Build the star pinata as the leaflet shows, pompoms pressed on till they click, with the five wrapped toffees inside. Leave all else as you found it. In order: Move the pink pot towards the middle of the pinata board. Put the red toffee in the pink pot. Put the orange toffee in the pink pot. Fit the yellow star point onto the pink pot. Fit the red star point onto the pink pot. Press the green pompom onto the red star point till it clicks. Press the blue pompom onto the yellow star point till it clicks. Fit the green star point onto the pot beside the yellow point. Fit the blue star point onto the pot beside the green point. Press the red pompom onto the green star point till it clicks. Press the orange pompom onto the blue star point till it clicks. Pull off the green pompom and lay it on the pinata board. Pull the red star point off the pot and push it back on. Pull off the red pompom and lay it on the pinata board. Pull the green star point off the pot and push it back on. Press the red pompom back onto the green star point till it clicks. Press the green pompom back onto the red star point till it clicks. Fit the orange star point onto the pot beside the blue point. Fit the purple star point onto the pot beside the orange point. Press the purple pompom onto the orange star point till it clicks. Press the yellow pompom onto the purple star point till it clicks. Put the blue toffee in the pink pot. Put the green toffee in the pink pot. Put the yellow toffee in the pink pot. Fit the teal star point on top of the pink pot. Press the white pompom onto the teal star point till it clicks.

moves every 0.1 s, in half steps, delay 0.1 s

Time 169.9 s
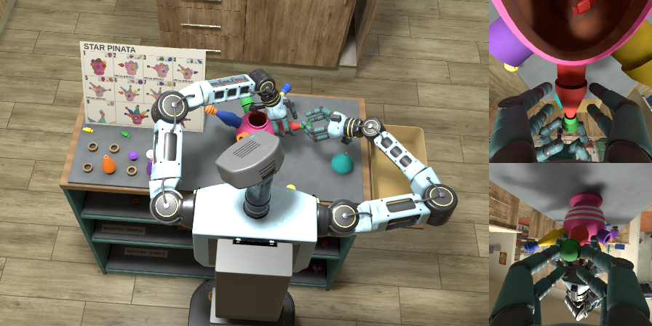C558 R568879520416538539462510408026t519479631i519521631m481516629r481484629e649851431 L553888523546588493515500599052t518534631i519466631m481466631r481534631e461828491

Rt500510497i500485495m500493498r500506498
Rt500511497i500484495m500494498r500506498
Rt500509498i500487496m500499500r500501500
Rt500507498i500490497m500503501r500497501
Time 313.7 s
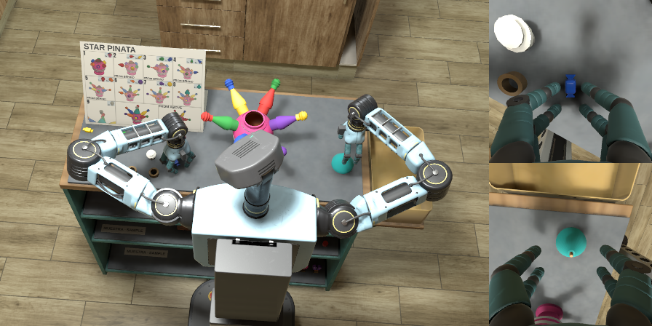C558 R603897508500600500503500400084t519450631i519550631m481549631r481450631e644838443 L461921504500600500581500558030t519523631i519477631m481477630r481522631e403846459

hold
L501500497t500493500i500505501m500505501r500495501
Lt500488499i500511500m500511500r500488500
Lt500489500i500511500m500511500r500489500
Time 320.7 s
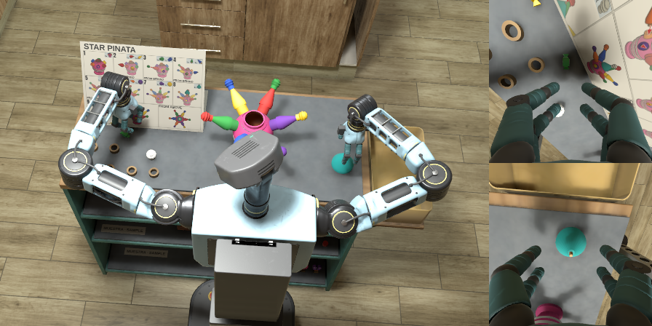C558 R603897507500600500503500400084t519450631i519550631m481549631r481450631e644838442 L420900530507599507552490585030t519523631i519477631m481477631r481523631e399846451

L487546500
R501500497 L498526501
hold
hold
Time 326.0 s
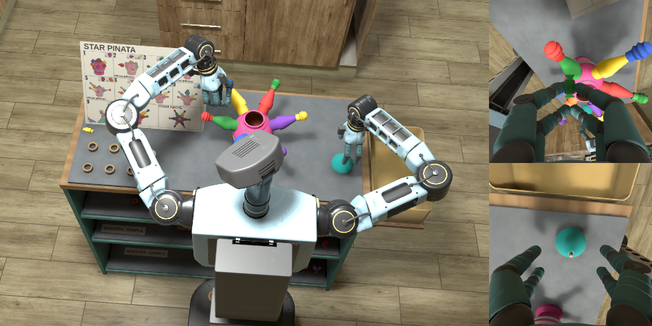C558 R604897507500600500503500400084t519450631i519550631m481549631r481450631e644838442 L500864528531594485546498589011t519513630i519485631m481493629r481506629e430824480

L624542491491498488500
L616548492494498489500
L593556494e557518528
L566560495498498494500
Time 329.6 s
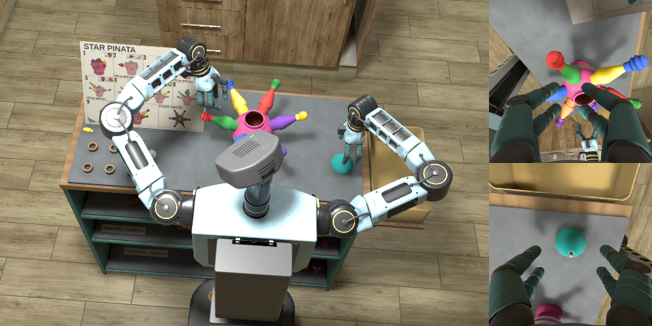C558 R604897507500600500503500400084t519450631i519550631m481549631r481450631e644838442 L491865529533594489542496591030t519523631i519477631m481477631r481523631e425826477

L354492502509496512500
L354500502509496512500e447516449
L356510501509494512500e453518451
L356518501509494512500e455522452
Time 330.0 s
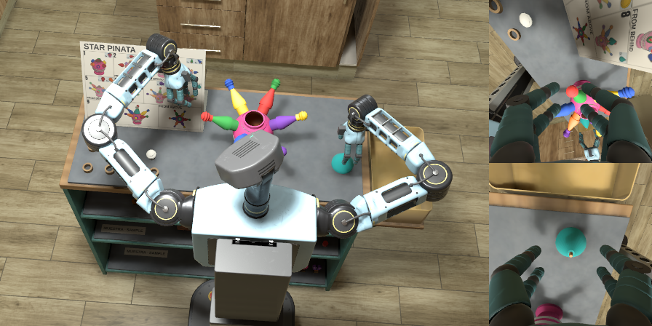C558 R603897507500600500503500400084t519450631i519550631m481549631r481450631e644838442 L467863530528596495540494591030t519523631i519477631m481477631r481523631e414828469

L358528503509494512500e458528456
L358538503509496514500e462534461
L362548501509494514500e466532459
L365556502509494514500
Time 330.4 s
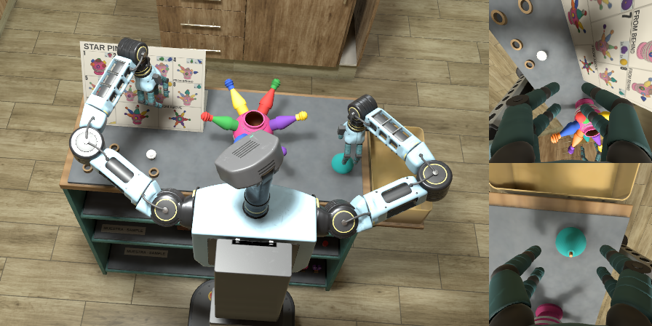C558 R603897507500600500503500400084t519450631i519550631m481549631r481450631e644838442 L443867531522597500537491592030t519523631i519477631m481477631r481523631e407833461

L369562503509494512500
L373568502509494512500
L375574501509494512500
L375576503511494513500
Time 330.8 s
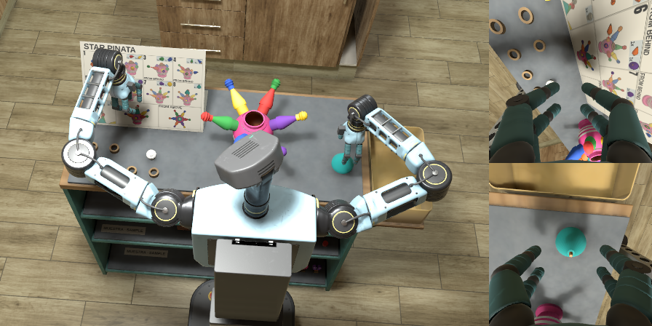C558 R603897507500600500503500400084t519450631i519550631m481549631r481450631e644838442 L422877532517598506535489593030t519523631i519477631m481477631r481523631e402838455

L377578502509494514500
L377578502509494514500
L382582503509494512500
L389586504508496510500
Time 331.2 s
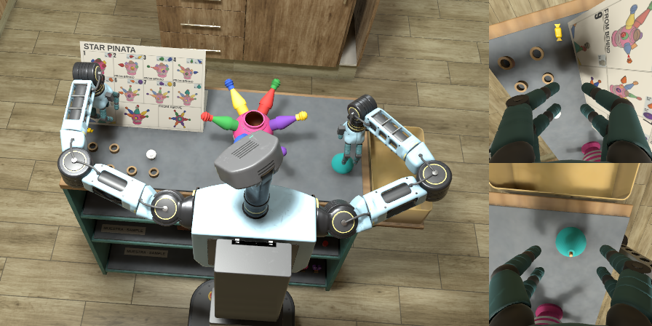C558 R603897507500600500503500400084t519450631i519550631m481549631r481450631e644838442 L401889533510599511532486594030t519523631i519477631m481477631r481523631e399844451

L408588506505496509500
L430584506
L460568506
L481548505e507504512
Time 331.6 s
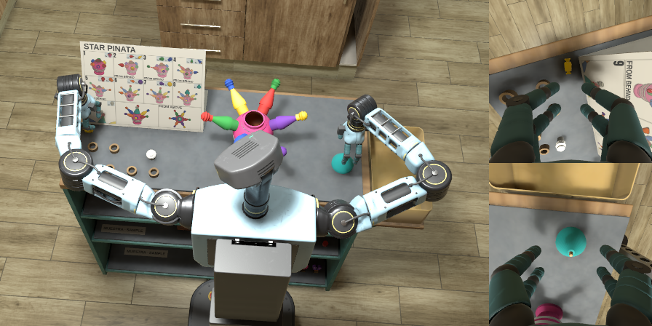C558 R603897507500600500503500400084t519450631i519550631m481549631r481450631e644838442 L385903534506599514531485594030t519523631i519477631m481477631r481523631e399847452

L496526501e503500509
L500510500e503494503
hold
hold
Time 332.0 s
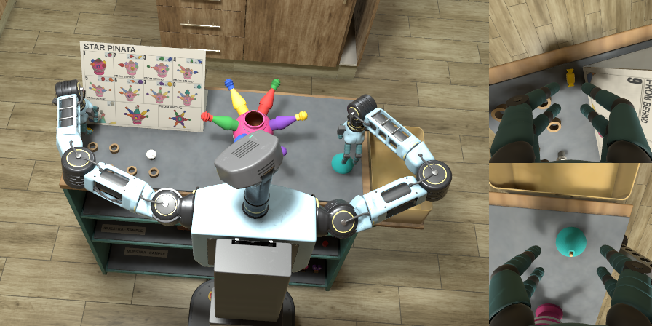C558 R603897507500600500503500400084t519450631i519550631m481549631r481450631e644838442 L382910535505599514531485594030t519523631i519477631m481477631r481523631e400847453

hold
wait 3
L506498498
hold
hold
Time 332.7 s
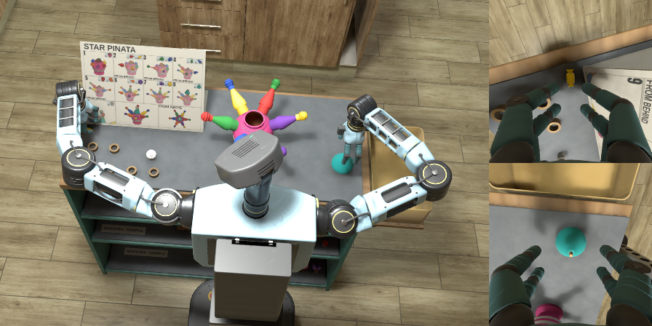C558 R603897507500600500503500400084t519450631i519550631m481549631r481450631e644838442 L382910535505599515531485594030t519523631i519477631m481477631r481523631e400847453

hold
hold
L501506497t500499500i500502500m500503500r500498500
L502516499t500496499i500508498m500508498r500493498
L503532503502500499500t500499500i500502500m500503499r500498500
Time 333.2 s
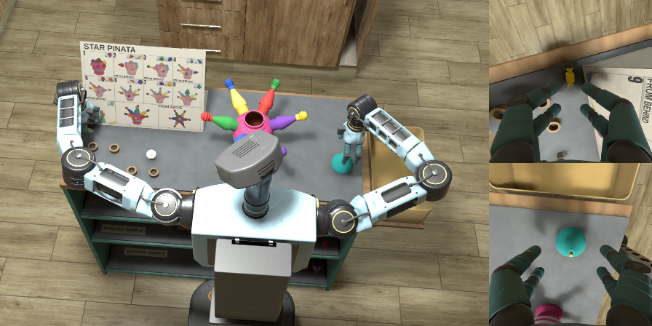C558 R603897507500600500503500400084t519450631i519550631m481549631r481450631e644838442 L383910535505599515531485594029t519523631i519478631m481478631r481523631e400847453

L504544505t500496499i500507498m500507498r500494498
L504546505t500500501i500501500m500501500r500499500
L503540503t500496500i500506499m500505499r500494499
L503528503t500501501i500496502m500495502r500503502
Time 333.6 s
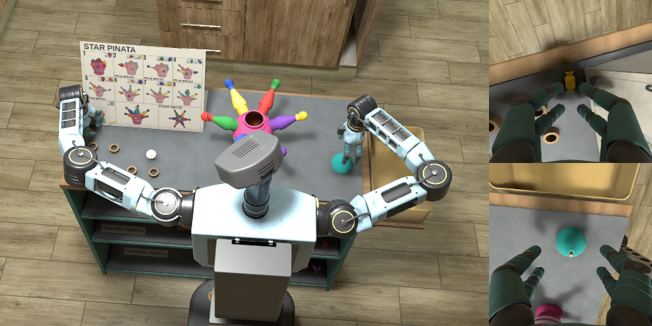C558 R603897507500600500503500400084t519450631i519550631m481549631r481450631e644838442 L383917536505599515531484594021t519520631i519483630m481484630r481518630e401849455

L503518501i500496501m500495501
L502510499
hold
Lr500501500
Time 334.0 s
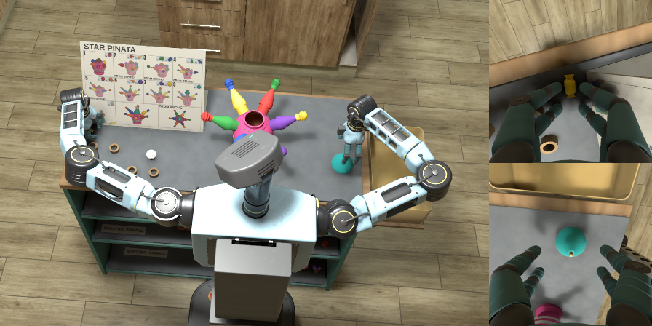C558 R603897507500600500503500400084t519450631i519550631m481549631r481450631e644838442 L383921537505599515531484594024t519521631i519480631m481480631r481520631e401850456

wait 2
Lt500495500i500504500m500504500r500494500
L501500497
Lt500495500i500504500m500504500
Lt500495500i500504500m500504500r500495500
Li500504501m500504501
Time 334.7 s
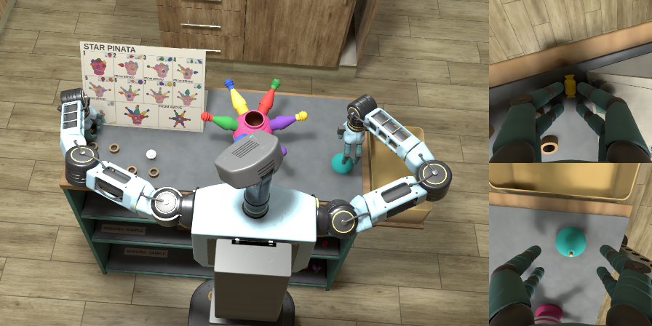C558 R603897507500600500503500400084t519450631i519550631m481549631r481450631e644838442 L383921537505599515531484594017t519516631i519483631m481483631r481516631e401850456

Lm500504501
Lt500497499i500504499m500503499r500496499
L502498499t500494497i500509496m500507496r500492496
L502490499i500508496
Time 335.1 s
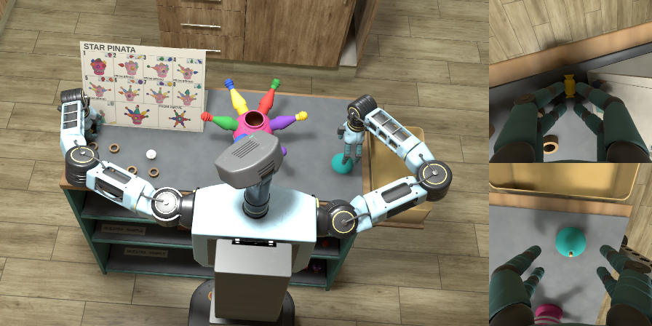C558 R603897507500600500503500400084t519450631i519550631m481549631r481450631e644838442 L383921537505599515531484594013t519514632i519484632m481487631r481512631e401850456

L504474499t500493498i500509497m500505498r500493498
L514448497i500511496m500504499r500495499
L530426495r500496499
L555410493497502497500
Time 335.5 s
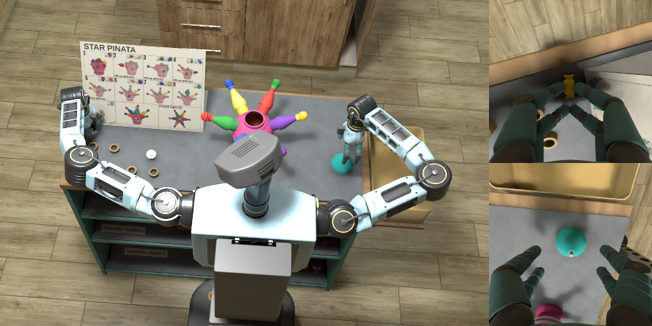C558 R603897508500600500503500400084t519450631i519550631m481549631r481450631e644838442 L384918537505599515531484594012t519512631i519485631m481492628r481506629e401849455

L580404492496504495500i500510496m500502499r500498499
L597404490493504492500t500495498i500509497m500501500r500499500
L607406491492506490500t500496498i500508497m500500501r500500499
L612408491490506491500r500501500
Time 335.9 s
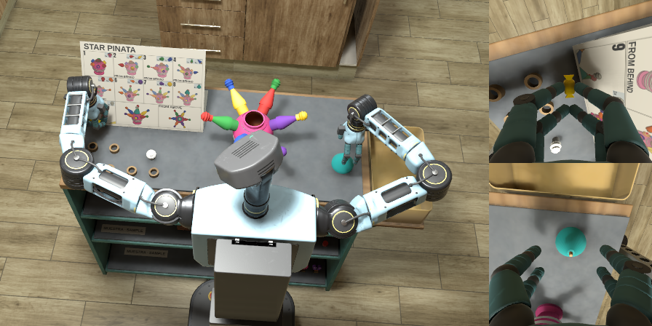C558 R603897507500600500503500400084t519450631i519550631m481549631r481450631e644838442 L395903536507599514532484594012t519513631i519485631m481492629r481505629e400846452

L616410490490506489500t500496499i500507498m500499500e512468517
L617412489490506489500i500508497m500501499r500499500
L617414489491506488500t500495499i500509497m500502499
L618416491491506488500t500495498
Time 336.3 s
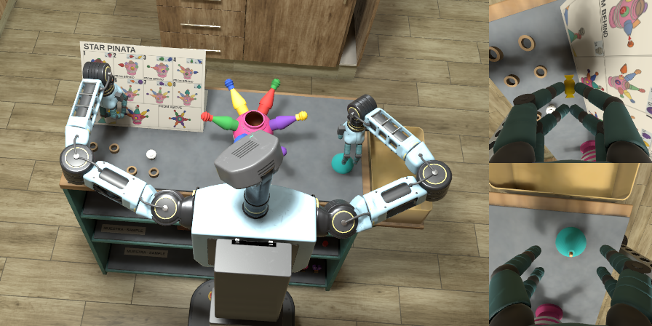C558 R603897507500600500503500400084t519450631i519550631m481549631r481450631e644838442 L413888535513599509534487593012t519513631i519485631m481491629r481506629e401842454

L620418490490506489500i500508497m500501499
L622422490490506489500t500496499
L626428488490506489500i500507498m500499500r500501500
L630438489490506489500r500501500e538460539
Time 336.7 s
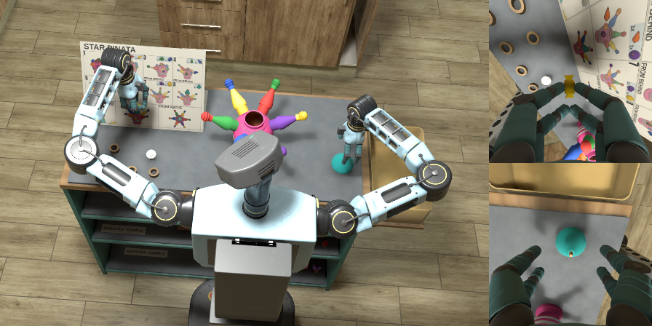C558 R603897507500600500503500400084t519450631i519550631m481549631r481450631e644838442 L433875533518598503536490593012t519513631i519485631m481491629r481506629e404836458

L634446489491506488500r500500501e541460543
L636458489491504488500e546460545
L638466488491504488500t500497499i500507498r500500501
L641478489490504489500i500506498m500499501r500501500
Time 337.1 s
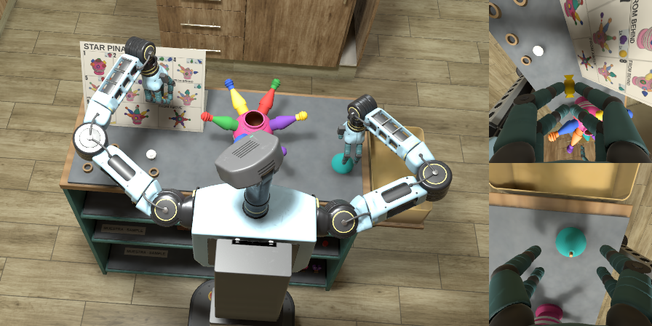C558 R603897507500600500503500400084t519450631i519550631m481549631r481450631e644838442 L454865532524597498539493592012t519513632i519484631m481491629r481507630e411830465

L643488489490504489500t500498499i500505498m500498501r500502500
L643500489490506489500i500504498m500497501r500503500
L643508489491504488500i500504499
L643516489491504488500i500505498m500499500r500501500e566490548
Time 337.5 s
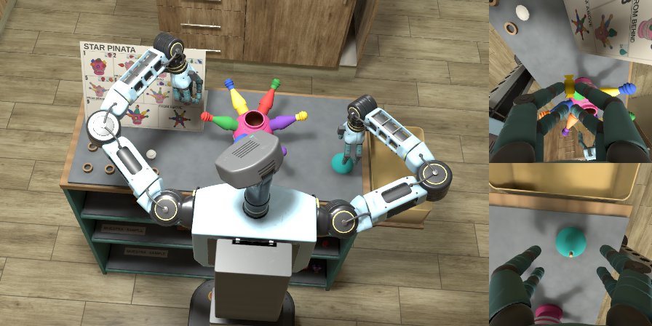C558 R603897507500600500503500400084t519450631i519550631m481549631r481450631e644838442 L477863530528596492541496591013t519513631i519484631m481489630r481508630e419826473

L643522489491504488500t500496498i500508497m500503499r500497499
L641528489491504488500t500495498i500510496m500505498r500495498
L640532487491504488500t500494498i500510496m500505498r500495498
L636538489492502490500i500511496m500504498r500495498
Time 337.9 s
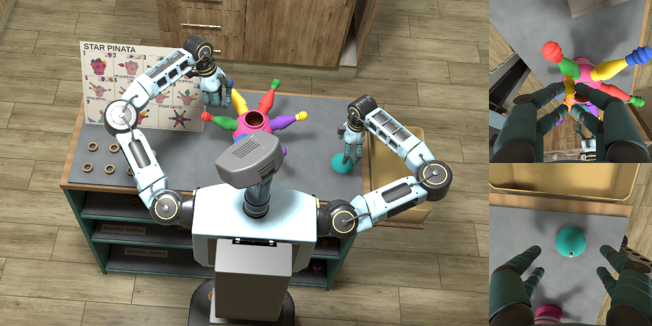C558 R604897507500600500503500400084t519450631i519550631m481549631r481450631e644838442 L501866528533593486543498590012t519513631i519485631m481490629r481507629e431825480

L627544488493502492500t500494498m500503499
L605552490
L578556493
L545552494501500496500
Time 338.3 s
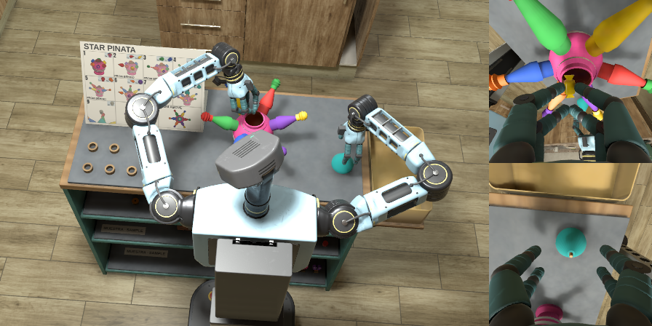C558 R604897507500600500503500400084t519450631i519550631m481549631r481450631e644838442 L522872527536591481544501590011t519513631i519485631m481492629r481505629e444827487

L520542497
Li500509497m500502499r500498499
L499512498
hold
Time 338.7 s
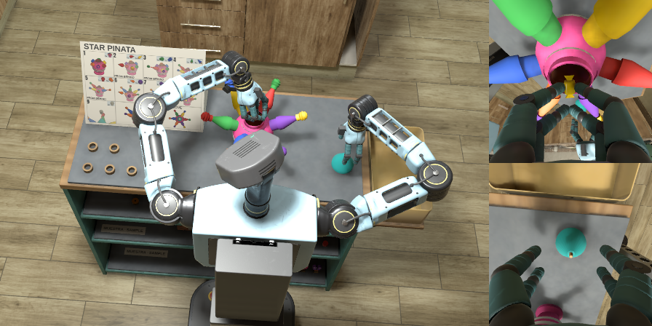C558 R604897507500600500503500400084t519450631i519550631m481549631r481450631e644838442 L528880526537591481544500590011t519513631i519485631m481492629r481505629e447830489

hold
Lr500499500
Lt500495499m500501500
hold
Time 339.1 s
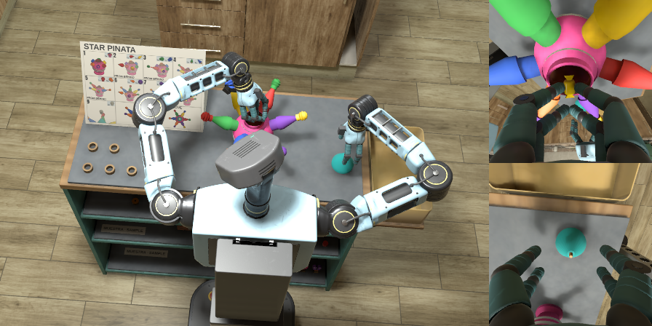C558 R604897507500600500503500400084t519450631i519550631m481549631r481450631e644838442 L528881526538591481544500590012t519513631i519485631m481492629r481506629e447830489

hold
L495500498i500508497
Lt500496498i500507498m500499500r500501500
L495500498t500497498i500506498r500502500
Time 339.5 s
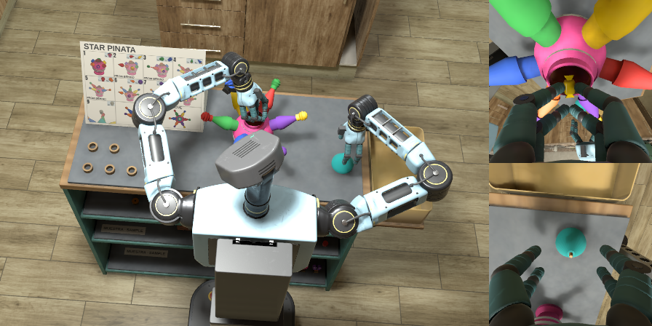C558 R604897507500600500503500400084t519450631i519550631m481549631r481450631e644838442 L528881526538591481544500590012t519513632i519485631m481491629r481506629e446830489

Lt500498499i500505499m500498501r500502501
L497498497t500497499i500506498
Lt500494498i500510496m500503499r500497499
Li500511496m500504498r500496498
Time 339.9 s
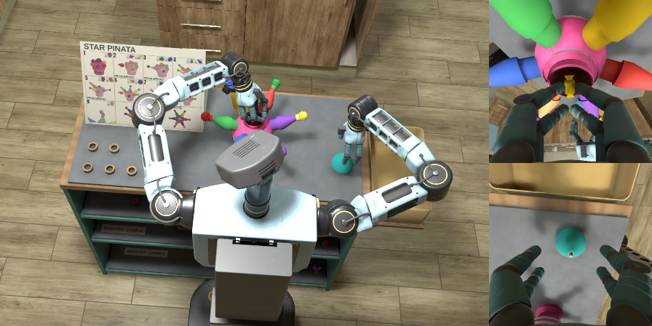C558 R604897507500600500503500400084t519450631i519550631m481549631r481450631e644838442 L528881526538591481544500590012t519513631i519485631m481490630r481508630e446830489

R497504497 Li500510496
R497514497 Li500509497m500502499r500498499
R497536497
R497560497
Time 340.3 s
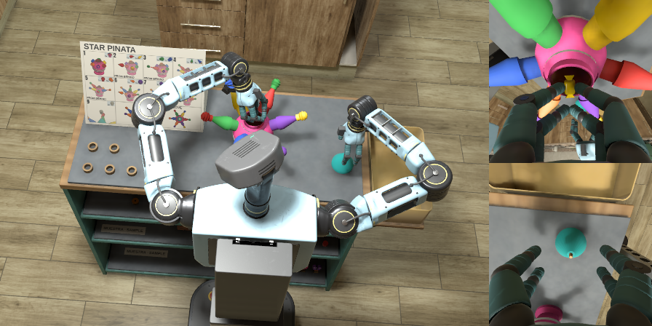C558 R603899507500600500503500400084t519450631i519550631m481549631r481450631e644838442 L528881526538591481544500590012t519513631i519485631m481492629r481506629e446830489

R499576496e500528513
R499580496
R499572496
R499560496
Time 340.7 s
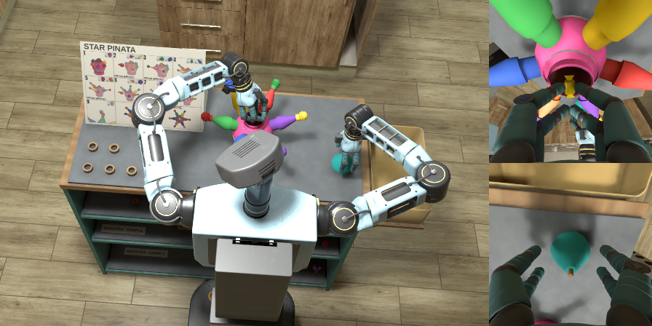C558 R603911507500600500503500400084t519450631i519550631m481549631r481450631e645842444 L528881526538591481544500590012t519513631i519485631m481492629r481506629e446830489

R497546497
R497530497
R497518499
R499508498
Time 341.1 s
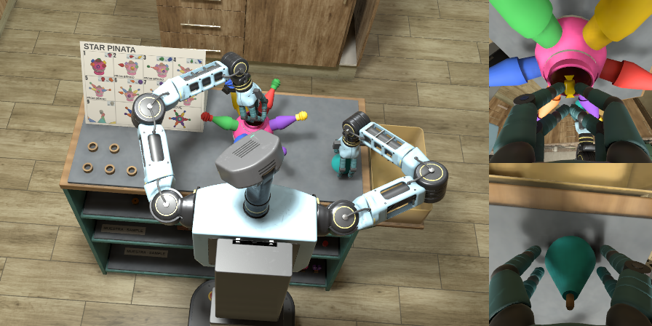C558 R603919507500600500503500400084t519450631i519550631m481549631r481450631e644844445 L528881526538591481544500590012t519513631i519485631m481492629r481506629e446830489

hold
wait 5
R497496497
hold
hold
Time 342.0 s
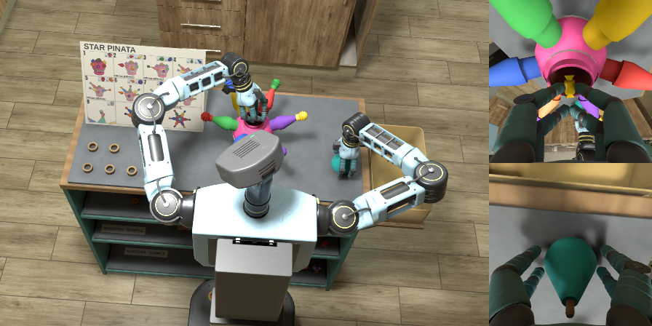C558 R603919507500600500503500400084t519450631i519550631m481549631r481450631e644844445 L528881526538591481544500590012t519513631i519485631m481492629r481506629e446830489

R497498499
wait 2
R499500498t500512500i500489500m500488500r500513500 L497498499t500498500i500505499m500501500r500499500
Lt500499500i500499500m500499500r500499500
Rt500512500i500489500m500488500r500512500 Lt500502500i500498500m500498500r500502500
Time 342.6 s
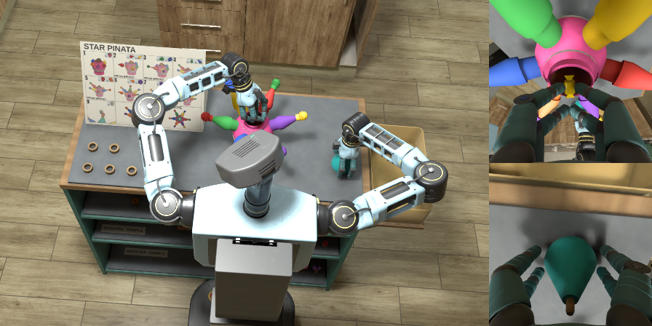C558 R603919507500600500503500400080t519452631i519549631m481548631r481452631e644844445 L528881526538591481544500590012t519513631i519485631m481492629r481506629e446830489

R497500499t500505500i500496500m500495500r500505500 L497496497t500504500i500496500m500496500r500504500
Rt500502500i500497500r500504500 L493488498t500511500i500490500m500489501r500514501
Rt500507499i500489499m500488499r500512499 L485478501t500515500i500487500m500483502r500520502
Rt500512498i500481497m500479497r500520497 L469460503501500502500t500511500i500490500m500485502r500518502
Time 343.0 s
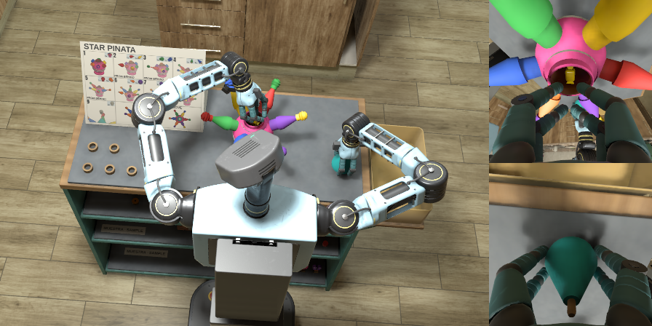C558 R603919507500600500503500400064t519461631i519541631m481541631r481460631e644844445 L527880526538591481544500590021t519518632i519481631m481488629r481510629e446830489

R499498496t500514498i500478497m500477497r500522497 L447446500501498504500m500489501r500512501e477474483
R499488496 L419438493503496508500e455468470
R499474496r500520497 L396438484506494511500r500503500e436466459
R497448497t500512499i500481498m500479497 L381444477507492514500
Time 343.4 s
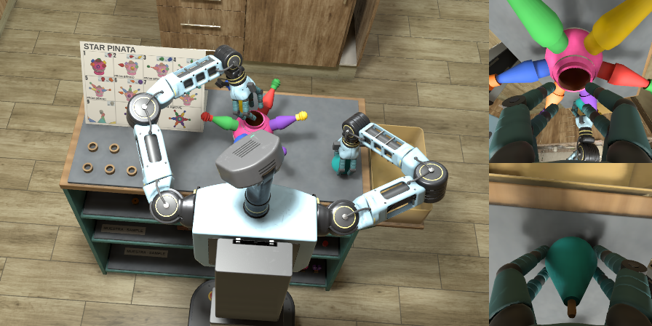C558 R603919507500600500503500400060t519463631i519539631m481539631r481462631e644845445 L520873527536592482543500590041t519529632i519471631m481473631r481527631e442826487

R494424500t500511499m500480497r500519497 L373454472506492517500
R488398502 L368468471507490519500
R480380503 L366484470505490519500
R468372505e482452519 L368502469505492519500
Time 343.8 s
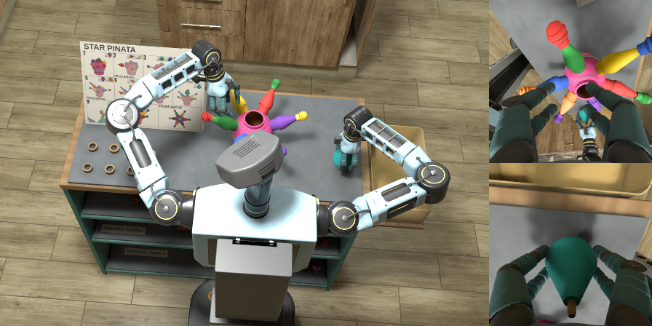C558 R603909507500600501502501400060t519463631i519539631m481539631r481462631e645843444 L501865523530595488539499592042t519529632i519471631m481472631r481528631e428823478

R453374511 L368520469505492519500
R435382515 L372540470505492519500e429526441
R420392519 L376556470505490519500e433534439
R404408522i500482498r500518498 L383570472505490519500e438540442
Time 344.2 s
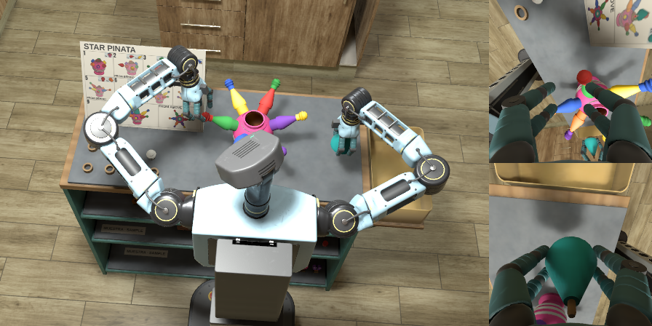C558 R596888509500600501502501400060t519463631i519539631m481539631r481462631e642835447 L479866519520598493534500594042t519529632i519471631m481472631r481528631e415825468

R393422526500502500500 L390580474505490519500e444548446
R382438528 L397588476505492519500e451548448
R377450530 L402592476504492518500
R374460529 L408596476504492518500
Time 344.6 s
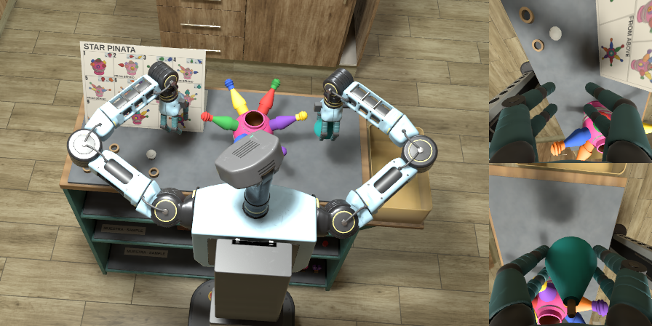C558 R579874514501600500502500400060t519463631i519539631m481539631r481462631e631825458 L460879515511599497529500596042t519529632i519471631m481472631r481528631e405833458

R372466529 L415596478504492516500
R370470530 L434594482503494514500
R371472532 L453584487
R371476532 L474566492
